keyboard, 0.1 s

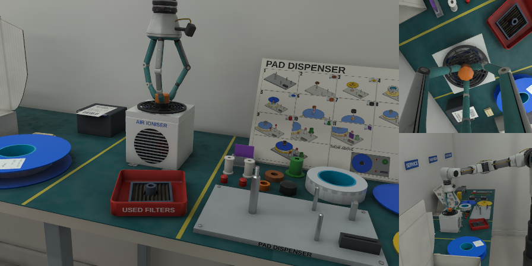R -83 194 860, 0 100 0, -92 0 -39, 29, tips 0 -19 198, 19 9 199, -18 13 199. Base. Camera 362, 2 32 95, 100 -6 0

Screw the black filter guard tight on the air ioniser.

> e11 z12
